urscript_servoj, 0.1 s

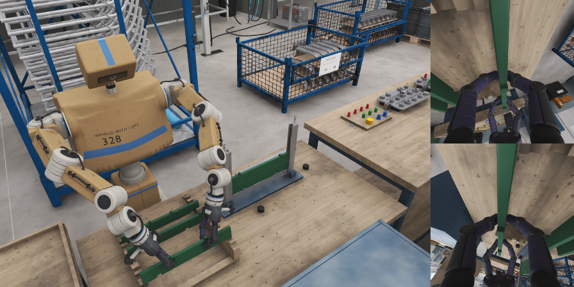R joints 98 -1 -128 40 -33 34 -29, 608 -66 875, 25 41 -88, -96 -1 -27, 6, tips 0 -10 145, 0 13 146. L joints 99 0 -129 42 -32 34 -27, 608 69 874, 25 -42 -87, 96 0 27, 7, tips 0 10 145, 0 -13 146. Torso joints 454. Base. Camera 1244 -233 1779, -71 41 -57, 52 85 -5
servoj([1.7112, -0.0094, -2.2308, 0.7053, -0.5846, 0.5947, -0.5103]) # right
rq_move(242) # right
set_thumb([0.000, -0.010, 0.145]) # right
set_index([0.000, 0.013, 0.146]) # right
servoj([1.7195, 0.0077, -2.2510, 0.7382, -0.5508, 0.5886, -0.4784]) # left
rq_move(242) # left
set_thumb([0.000, 0.010, 0.145]) # left
set_index([0.000, -0.013, 0.146]) # left
set_torso([0.454])
set_base([0.000, 0.000, 0.0000])

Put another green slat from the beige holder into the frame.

servoj([1.8638, 0.0649, -2.1538, 0.9731, -0.7215, 0.5046, -0.4511]) # right
rq_move(255) # right
set_thumb([0.000, 0.005, 0.138]) # right
set_index([0.000, -0.011, 0.134]) # right
servoj([1.8783, 0.0638, -2.1873, 0.9919, -0.6896, 0.5106, -0.4148]) # left
rq_move(255) # left
set_thumb([0.000, -0.004, 0.138]) # left
set_index([0.000, 0.011, 0.134]) # left
